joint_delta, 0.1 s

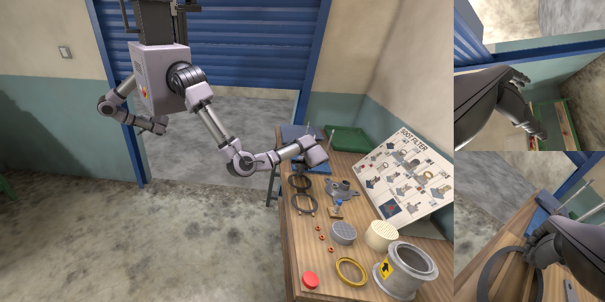R joints 12 40 84 72 -74 -57, 494 -435 882, 4 4 -100, 63 78 6, 3, tips 15 38 124, 21 56 125, 5 55 126, -11 40 59, -27 38 54. L joints -57 12 115 -43 -111 73, -87 463 889, -83 26 -49, -21 -96 -16, 96, tips 15 12 123, 26 -105 124, 5 -106 125, -16 -106 122, -40 -102 103. Torso joints 518. Base. Camera -248 -934 1543, 45 71 -54, 85 -52 1

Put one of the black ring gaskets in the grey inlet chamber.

R496515526508494523497t502523491i499489496m500488494r500501498l500501499 L500499500499500500500t500500500 B500500500
